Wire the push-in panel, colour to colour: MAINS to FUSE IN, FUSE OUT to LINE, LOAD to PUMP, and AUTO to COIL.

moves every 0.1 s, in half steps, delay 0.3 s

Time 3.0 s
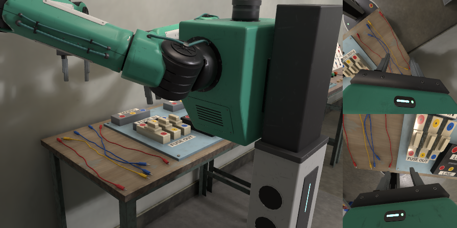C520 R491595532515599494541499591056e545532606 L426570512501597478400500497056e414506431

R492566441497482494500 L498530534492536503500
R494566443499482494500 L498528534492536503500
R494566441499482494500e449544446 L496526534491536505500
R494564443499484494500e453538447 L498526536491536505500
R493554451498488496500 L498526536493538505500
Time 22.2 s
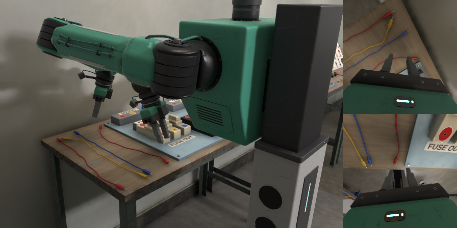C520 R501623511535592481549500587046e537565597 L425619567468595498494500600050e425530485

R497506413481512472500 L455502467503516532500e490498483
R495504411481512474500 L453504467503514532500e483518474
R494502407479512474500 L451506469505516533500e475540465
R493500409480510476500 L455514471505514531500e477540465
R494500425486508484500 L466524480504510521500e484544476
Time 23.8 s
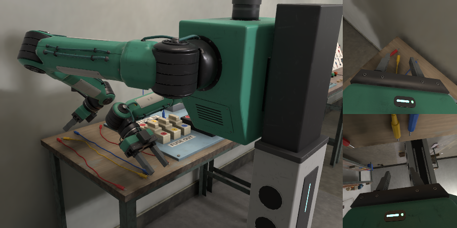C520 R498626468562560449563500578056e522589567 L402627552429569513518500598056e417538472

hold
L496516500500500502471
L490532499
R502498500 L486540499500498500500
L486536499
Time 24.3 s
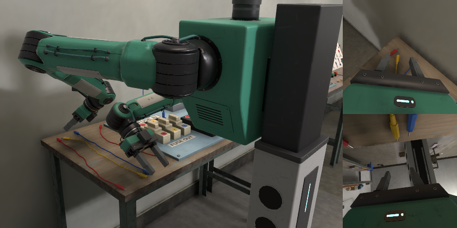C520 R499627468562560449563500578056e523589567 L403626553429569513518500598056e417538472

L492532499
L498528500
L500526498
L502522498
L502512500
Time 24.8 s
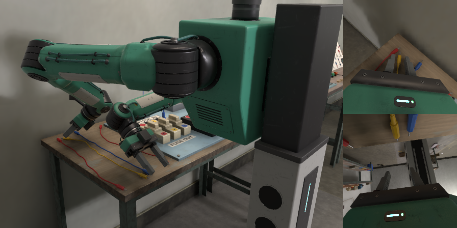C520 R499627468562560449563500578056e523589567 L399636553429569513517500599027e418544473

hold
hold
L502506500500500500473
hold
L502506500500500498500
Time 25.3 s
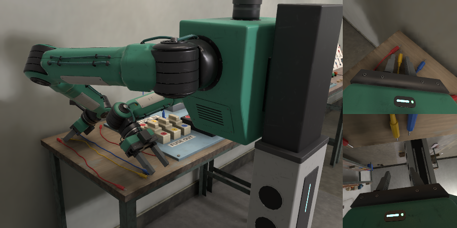C520 R499626468562560449563500578056e523589567 L399640553428568512517500599027e418547474

hold
hold
hold
R489498513 L504488500501500494500
R475498526 L504472500499500490500
R462498538 L504464498496500481500e490470483
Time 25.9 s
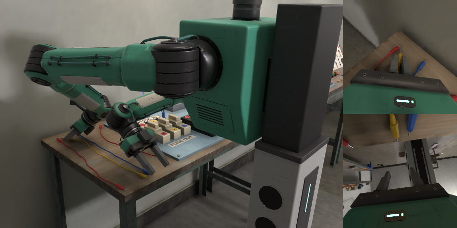C520 R499627468562560449563500578056e523589567 L399640553428568512517500599011e418547474

R457498544e493484507 L511466495495500471500e488468479
R453498547e491480505 L515470493494500465500
R453498545e492480501 L513472493493500467500
R464500536e492488499 L513478495495500473500
R477498524e494490499 L508480497496500481500
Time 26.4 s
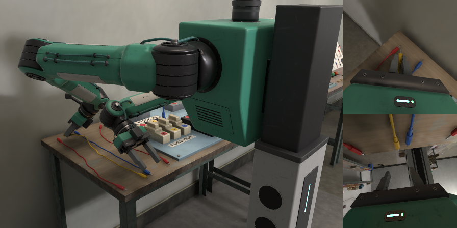C520 R491627475562559449563500578056e522587569 L400635552438578511517500599011e416542470

R491498511 L508488497499500490500
hold
hold
L502498500
R504502498500500500467
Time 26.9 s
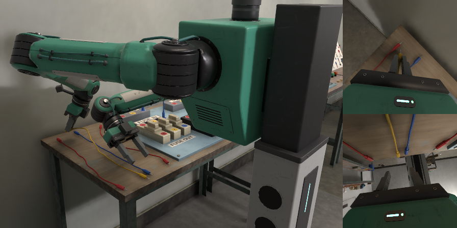C520 R482626484562559449563500578056e520584569 L402630551456590507517500599011e414538465

R506518497500502500500
R511534493
R513542493
R513540493
R509536495
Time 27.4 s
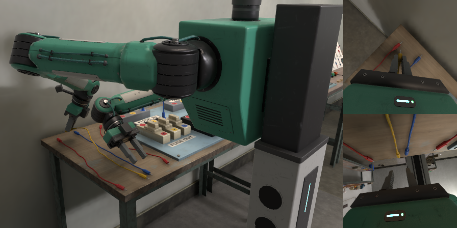C520 R482628483562559449563500577024e520585569 L402630551456590508517500599011e414538465

R506532497
R504528498
R502524500
R502514500
R502508500500502502477
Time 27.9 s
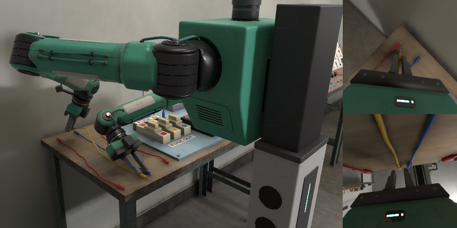C520 R485638482562559449564500577023e522590566 L402630551456590508517500599011e414538465

hold
hold
R500508496502500502500
hold
hold
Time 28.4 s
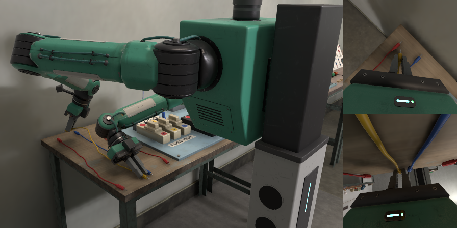C520 R485641482562559448564500577011e523591566 L402630551456590508517500599011e414538465

R500482498 L519488514498498498500
R501456506502500504500 L537478528499496494500
R509432531507496511500 L552462542499488488500
R518428558514492520500 L561452547498482482500
R519434572520488524500 L567444551496480477500
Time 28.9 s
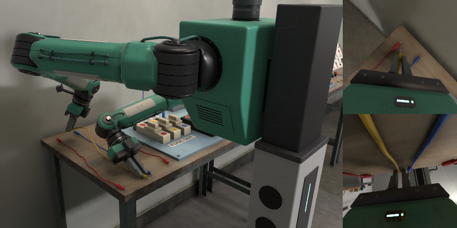C520 R485640482562559449564499577011e522590566 L403629552457590507516500599011e414538466

R514444576521488526500 L565442549499478476500e525486549
R512450576521488528500 L559440548501478476500
R512452578519486530500 L557440548501480474500
R510452577519486530500 L559444550501480474500
R508454579519486528500 L557446552503480474500
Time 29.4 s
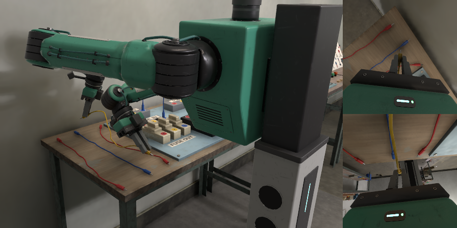C520 R487623497553576462558500581011e525576581 L419617564473596500501500600011e419535477

R508456581517486530500 L557448552505482472500
R506456581517486530500 L555450550507482473500e525500535
R506456581517486532500 L553452552507482473500e528498539
R504458579517486532500e556448546 L553452554507482473500
R504462581515486532500e564452545 L553458554509484473500
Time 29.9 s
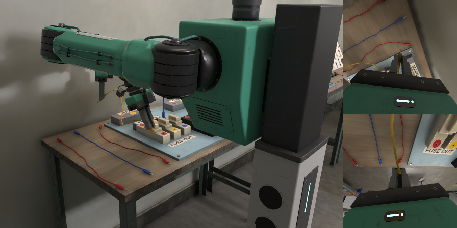C520 R489611518533593482547501588011e533559596 L434602579497600499482500598011e426535487

R501462583513486532500 L553464554509484473500
R499466582513486533500 L552472556511484473500
R499468584513488533500 L555482554511486473500
R499472584511488533500 L554506544513486471500
R497476584511486533500 L547528533513486471500
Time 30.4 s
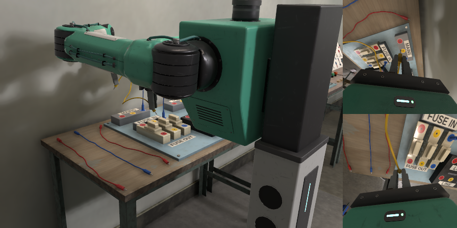C520 R490600540505600498535500594011e550546609 L447591593522597507467500594011e433535496

R497484584511486533500 L532546517513486471500e497556494
R497496584508486535500 L522554504515486473500
R496518576506486535500 L512560497517486474500
R495540564506486535500 L511560495515488473500
R495562546506486535500 L507564495512492479500
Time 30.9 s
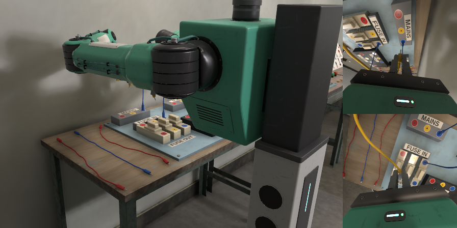C520 R489594563474596506523500597011e576543618 L460595605544587522455501589011e436546499

R497574528505488531500 L503562494509494487500
R499570510502492520500 L502540496
R500556500501496510500
R498530498
R500510498
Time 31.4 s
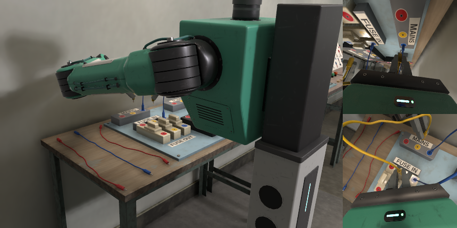C520 R488606579445583505510500600011e601554618 L462612605557573536446500584011e433564491

R500500496500500500500
hold
hold
R500498498
R498498498 L498498496
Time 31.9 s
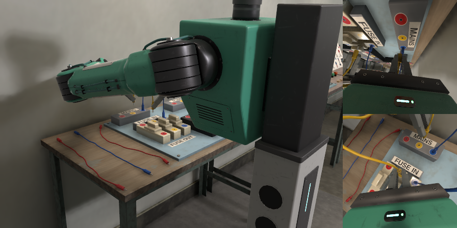C520 R488614579441580505508500600011e603559617 L462614605558573537446500584011e433565491

R496496496 L499498494
Le500496502
hold
hold
hold
R504514498 L494510495
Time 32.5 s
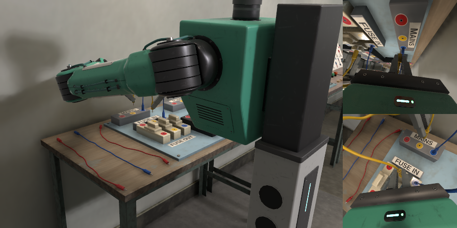C520 R488614579441580505508500600011e603559618 L462614604558573537446500584011e432565491

R506530499 L491522493
R504534498 L494528495
R502528498 L500528496
R500524496 L502524496
R500518498 L500516496
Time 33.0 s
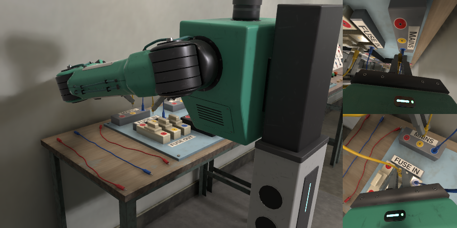C520 R489617579441580504508500600011e603561617 L461616604558573537446500584011e433566491

R500510498 L500510498
R500508498 L500508498
R500510498 L500510496
R500514498 L500512496
R500518498 L500516498
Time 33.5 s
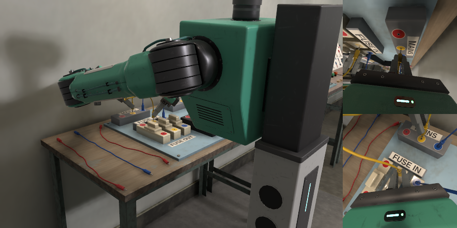C520 R489623579441580504508500600011e604564616 L461622604558573537446500584011e434569491

R500520498 L500518498
R500516498 L500516498
hold
hold
R500520498 L500518498
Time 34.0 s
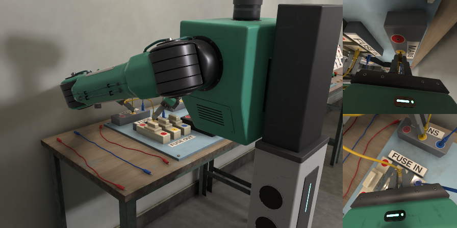C520 R489626579440580505508500600011e604566616 L461625604558573537446500584011e435572491

R500530498 L500528498e509506507
R500538498 L500536498
R500540498 L500538498
R500542500 L498540498
R502536500 L498536498
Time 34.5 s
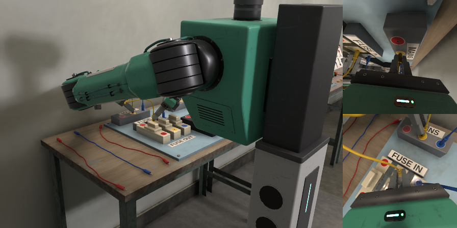C520 R489628579439579505508500600011e604567616 L461627604558572538446499584011e436572492

R502516498 L498518498
R502502498 L498502498
R502498498 L498496498
hold
hold
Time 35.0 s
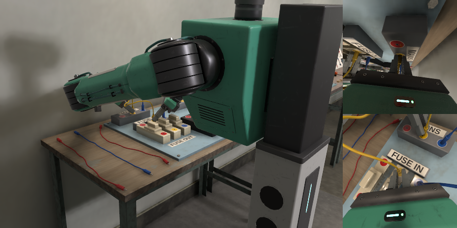C520 R489629579438578505508500600011e604568615 L461628604559571538446499584011e437573492

hold
hold
R502498498500500498516 L498496496500500500516
hold
hold
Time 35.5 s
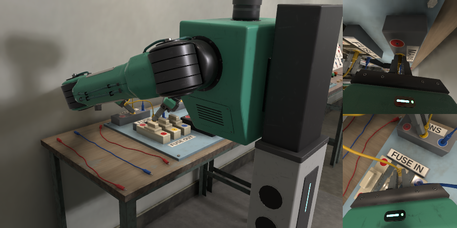C520 R489629579440580504508500600011e604567616 L461628604558573537446500584011e436572492

L500498496
R507490491 L495490493
R521472490e515478506 L480472484
R535448488 L468450475500500504500
R542426484500502496500 L467426472495504510500e473450489
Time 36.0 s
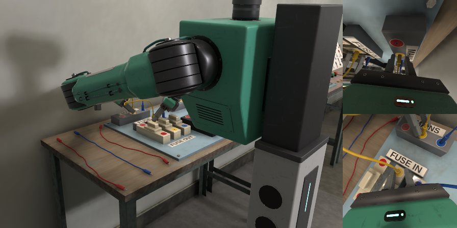C520 R489629580441580505508500600026e604567616 L461628604558573537446500584027e436572492

R541420472499504490500 L470416475490508517500e478426502
R538430448498508482500 L474422479485512525500
R528450425499510476500 L478430480483514528500
R514474407497510474500 L478432480485514531500
R497494397495510473500 L476432477485516533500
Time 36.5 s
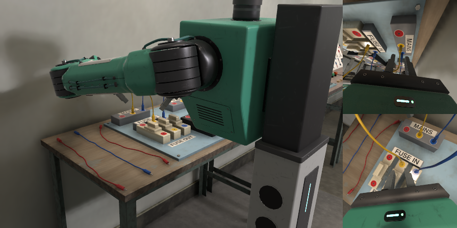C520 R498613575445583505510500599027e609558617 L453611598552580531449500586027e429561488

R483510396495510471500 L476430477485518533500
R474518399495510471500 L474432477487518531500e516430522
R468524402495510471500 L468436475489518531500e513430513
R467524412495510475500 L465446472491518529500e509444509
R473520431494508479500 L464466474494514523500
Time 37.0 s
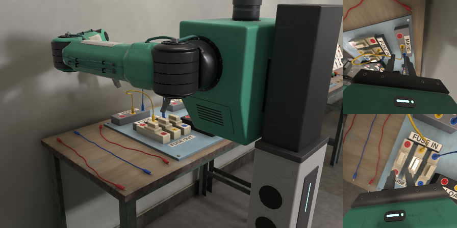C520 R499610551467594506520500598027e581558617 L447593593530595512463500593027e430542493

R483514454495506487500 L470486479494510515500
R492506479499504494500 L485496488497504508500
L498498496
hold
hold
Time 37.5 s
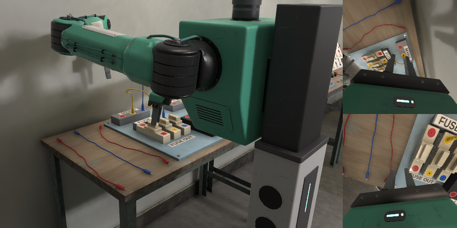C520 R492615533486599504527500596027e552563607 L438584587511599502475500597027e431529493

hold
R500500498
L502500498
hold
hold
hold
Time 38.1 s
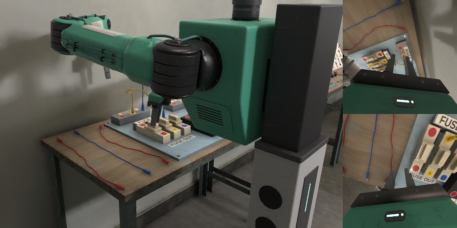C520 R492615533486599504528500596027e551563607 L438584587510599503474500597027e430529493

B499502498
B493510493
B484522484
B475534475
B470542468
B467546466
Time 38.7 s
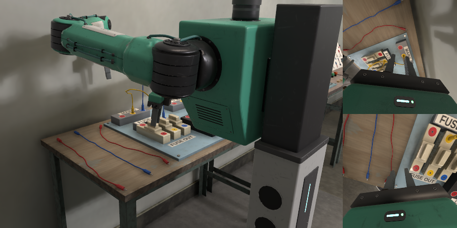C520 R492615533486599504528500596027e552563605 L439584588510599502475501597027e430529492

B468545467
B472539470
B479530476
B487518486
hold
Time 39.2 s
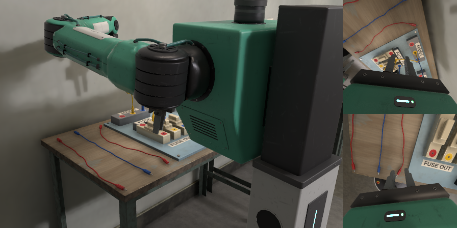C520 R495615513486599506539500592027e563563579 L449584573511599502486500599027e430529480

hold
hold
hold
hold
hold
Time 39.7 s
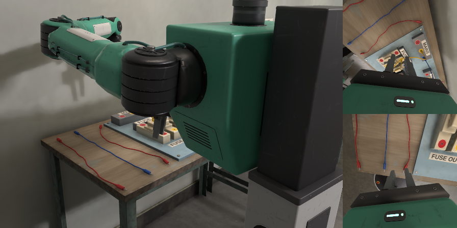C520 R496615506487599507543500590027e567563569 L452584568511599501491500600027e429529477

hold
hold
hold
hold
R493502487500500498500 L481504486500504504500
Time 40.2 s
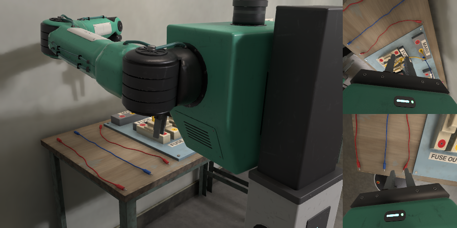C520 R496615506487599507543500590027e567563569 L452584568511599501491500600027e429529476

R487506474498502496500 L459512474499510510500
R478510463497504492500 L447524470500518518500
R474512457493506489500 L446536476501524524500
R475512455493506487500 L448542480501526526500
R475512455493506485500 L450542481501528526500e487502487
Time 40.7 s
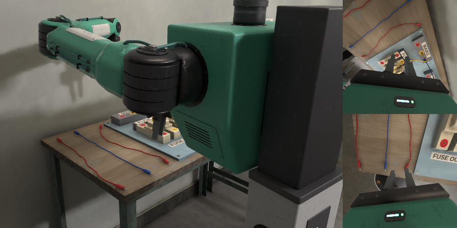C520 R495616504488599506544500590027e564564568 L448585566507600500494500600027e427529474

R475512455492506485500 L450540481503528524500e484500482
R475510455491506487500 L450538483505526525500
R475510455491506487500 L450538483507526525500
R473510453491506487500 L450536483509526525500
R473510453491506487500 L448534480509526525500
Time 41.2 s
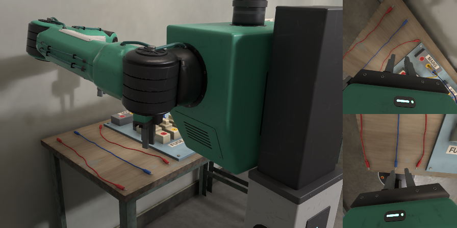C520 R487620493501600500549500587027e550568560 L434596561485599503518500598027e422530469

R475510453491506487529 L450534481509526525529
R477510455492508485500 L452534481512526523500
R477510455491508487500 L450532481514526524500e474504463
R477512455489506487500 L450530481514526522500
R477514453489506487500 L452528481514526522500
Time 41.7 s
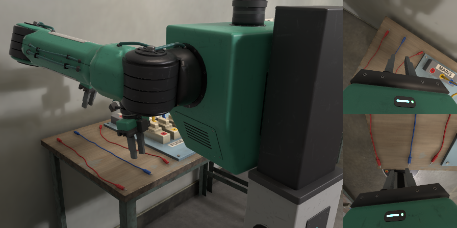C520 R480623480514599492553500585041e538572550 L420607556465592516542500591037e415531461

R475512455491506487500 L452530481516526520500
R477510455491506489500 L452528481516526520500
R480510462493506491500 L452530481518526520500
R485508472496504496500 L455534483518526518500
R493502485 L467538487513518511500
